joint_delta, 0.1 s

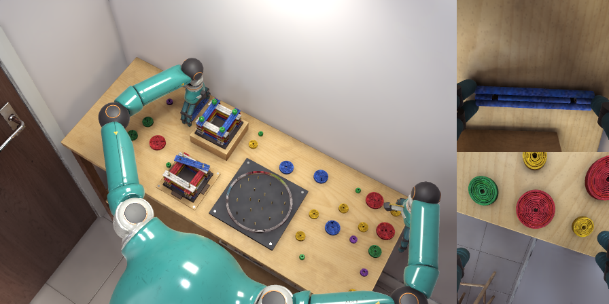R joints 118 90 -81 85 103 -92 -2, 550 -420 85, 1 0 -100, 92 40 1, 126, tips 0 -74 145, 12 72 146, -12 73 146. L joints 111 78 -80 76 -81 87 24, 599 379 19, -1 1 -100, 100 1 -1, 115, tips 0 68 146, 12 -64 147, -12 -64 147. Torso joints 344. Base. Camera -199 -310 1612, 39 27 -88, 54 -84 -2

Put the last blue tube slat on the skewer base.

R500501500501500500501500t500500500i500500500m500501500 L518531511538508527513485t500490502i500508502m500507501 B500500500
